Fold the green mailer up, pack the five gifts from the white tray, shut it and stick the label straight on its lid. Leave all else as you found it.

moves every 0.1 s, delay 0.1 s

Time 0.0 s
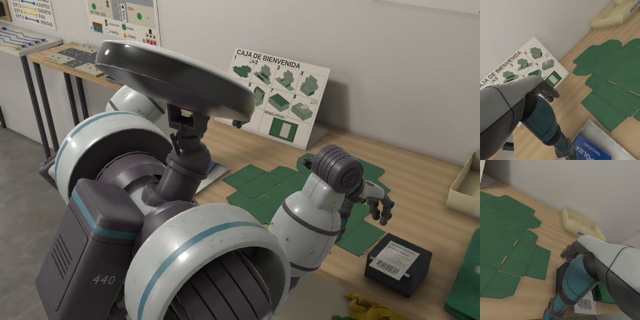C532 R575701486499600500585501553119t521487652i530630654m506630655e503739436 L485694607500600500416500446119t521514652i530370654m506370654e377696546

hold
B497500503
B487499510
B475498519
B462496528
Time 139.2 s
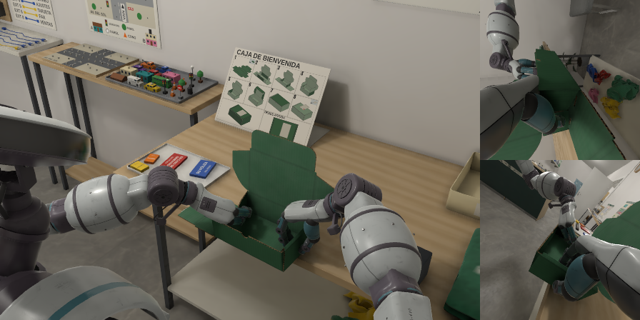C532 R539721492493600506421490560023t522539652i530582654m506582653e568677366 L501722530550557566420500560000t521450652i530432654m506434654e345711495

R498502502496500495500
R499502502496500495500
R499503501496500494500
R499504501496500494500
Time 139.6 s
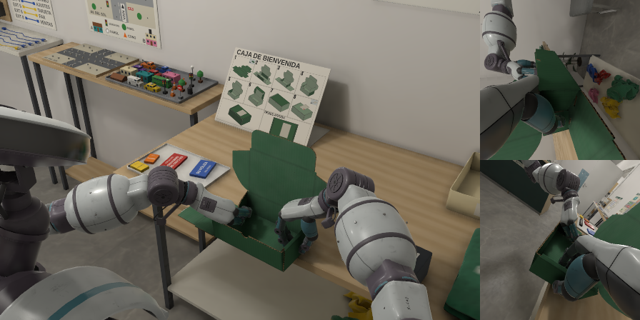C532 R538721493500600501420499560022t522538652i530581653m506581652e568673369 L500722530550557566420500560000t521450652i530432654m506434654e345711495

R500504501495500494500t502522493i500489497m500497500
R500505501495500494500
R500506501495500493500
R500506500495500493500
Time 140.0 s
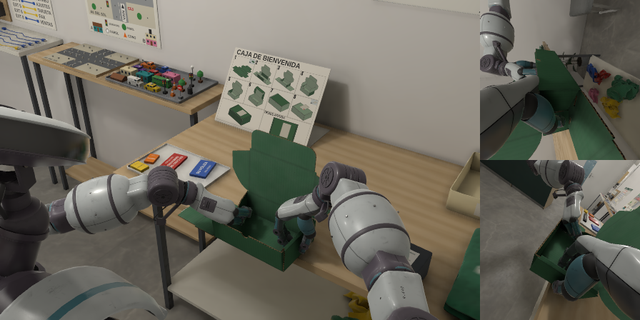C532 R538721493507600495421508560022t522538652i530580653m506581653e568671372 L500722530550557566420500560000t521450652i530432654m506434654e345711495

R501506500495500494500
R502507500496500495500
hold
R502506499
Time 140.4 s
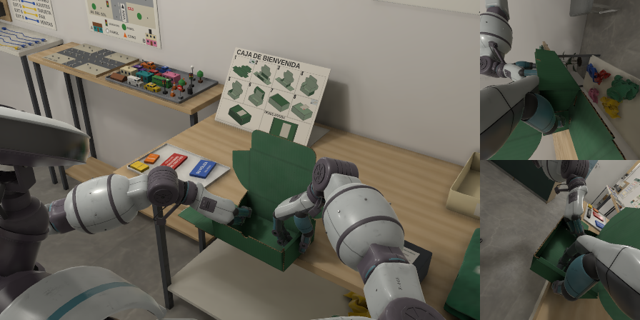C532 R538722493512599492421514560023t522538653i530580653m506582653e567669375 L500722530549557566420500560000t521450652i530432654m506434654e345711495

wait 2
R503505499
hold
R504504498
R504503498
R504502498
R504501498
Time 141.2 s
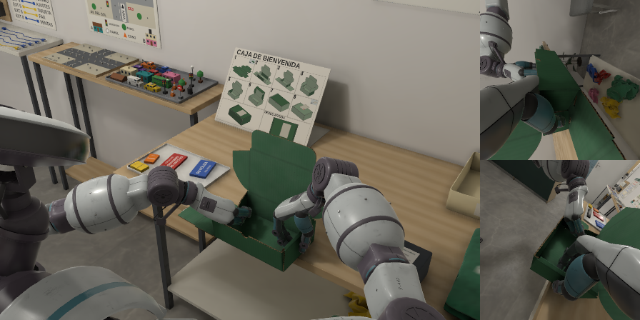C532 R538721493512599492421514560023t523539652i530581653m506582653e568669374 L500722530549557566420500560000t521450652i530432654m506434654e345711495

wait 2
R503502499
hold
R503502499499500499500
R503502499500503499500e502496497
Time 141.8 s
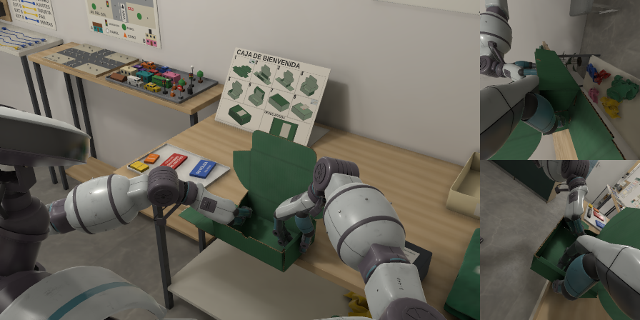C532 R539721492512599492421514560023t523539652i530582653m506583654e568669374 L501722530549557566420500560000t521450652i530432654m506433654e346711495

R503503499501506500500
R502503499502507500500
R502504499502508500500
R502504499502508500500
